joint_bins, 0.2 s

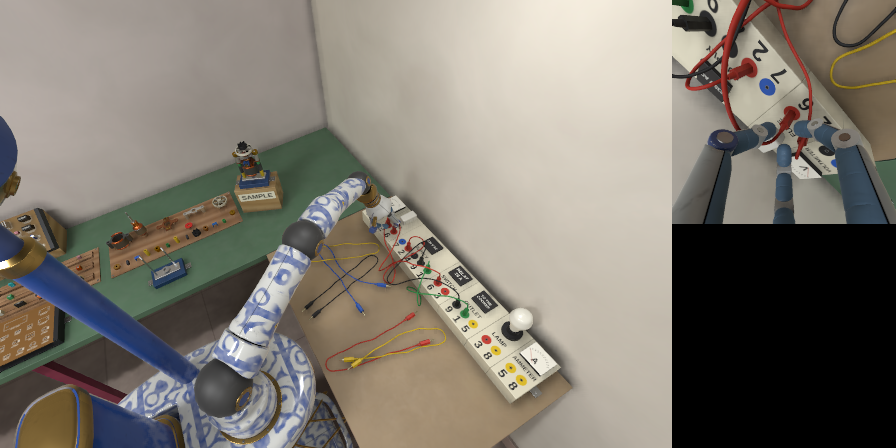R joints -33 69 5 44 -30 53 -56, 693 334 113, 42 -11 -90, -22 95 -22, 24, tips 0 -19 147, 19 10 146, -16 10 146. Torso joints 588. Base. Camera 233 -305 1052, 24 60 -76, 88 -47 -10

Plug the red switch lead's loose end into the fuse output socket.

128 128 128 128 128 129 128 43 128 128 128 128 128 128 128 128 128 128 128 128 128
